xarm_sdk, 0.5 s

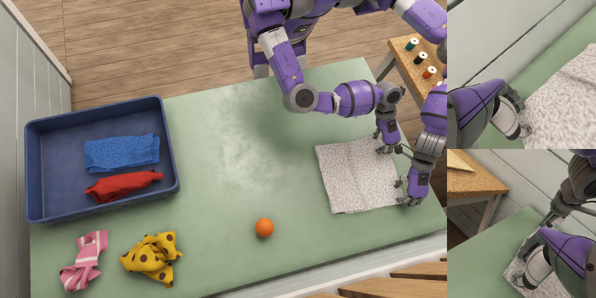R 485 191 17, 0 0 -100, 99 17 0, 32, tips 15 23 124, 21 70 125, 4 70 125, -13 71 122. L 678 172 17, 0 0 -100, -98 21 0, 33, tips 15 -23 125, 21 -71 125, 4 -70 125, -12 -71 122. Base. Camera 759 -491 1040, -36 10 -93, 25 97 1
right.set_servo_cartesian([484.6, 191.3, 16.6, 179.7, -0.2, 99.6])
right.set_gripper_position(285)
right.move_thumb(14.5, 23.1, 124.3)
right.move_index(21.1, 70.4, 125.2)
right.move_middle(3.8, 70.3, 125.0)
right.move_ring(-12.7, 71.3, 121.6)
left.set_servo_cartesian([678.3, 171.9, 16.9, -179.8, -0.2, -102.3])
left.set_gripper_position(288)
left.move_thumb(15.1, -22.9, 124.7)
left.move_index(20.8, -70.6, 125.1)
left.move_middle(4.1, -70.4, 125.1)
left.move_ring(-12.4, -71.1, 121.9)
base.move(0.0, 0.0, 0.0)

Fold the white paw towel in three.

right.set_servo_cartesian([488.3, 190.5, 12.8, 179.9, -0.1, 99.5])
right.set_gripper_position(154)
right.move_thumb(14.9, 30.0, 124.4)
right.move_index(21.0, 62.8, 125.4)
right.move_middle(3.9, 62.7, 125.2)
right.move_ring(-12.7, 61.3, 121.7)
left.set_servo_cartesian([675.2, 172.5, 13.3, -180.1, -0.2, -102.3])
left.set_gripper_position(120)
left.move_thumb(15.0, -32.7, 124.6)
left.move_index(20.7, -60.5, 125.8)
left.move_middle(3.9, -60.7, 125.4)
left.move_ring(-12.4, -58.9, 122.0)
base.move(0.0, 0.1, 0.0)
